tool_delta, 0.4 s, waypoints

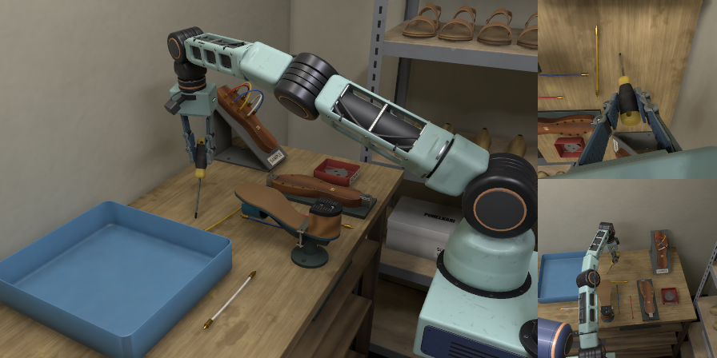R -168 505 1139, 3 99 13, -97 0 23, 31. Base. Camera 657, 0 45 89, 100 0 0

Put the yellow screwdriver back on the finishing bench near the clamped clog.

R434500585500463500496 B500500500
